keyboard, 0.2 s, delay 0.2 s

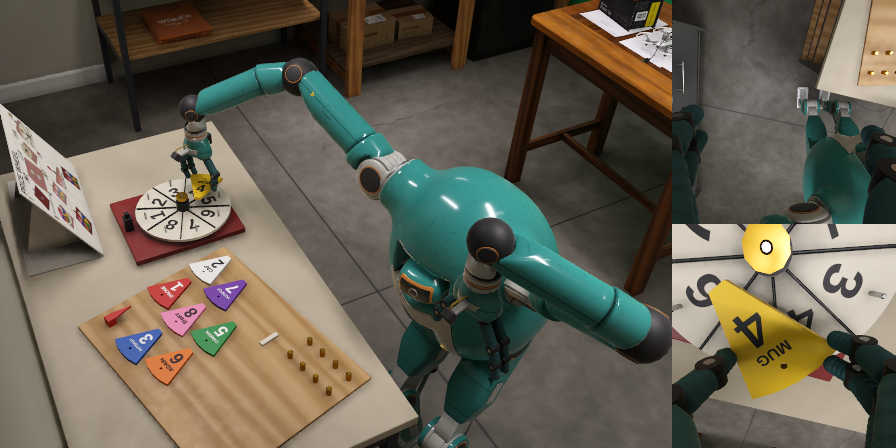R -338 1333 1672, 0 100 3, -76 -2 65, 74, tips 0 -49 145, 12 43 146, -12 42 147. L 254 1015 844, 0 100 0, -62 0 79, 126, tips 0 75 145, 12 -74 147, -12 -74 147. Base. Camera 1426, 2 67 75, 100 -3 0

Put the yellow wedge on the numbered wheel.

R> a3 f2 w4 e2 x15
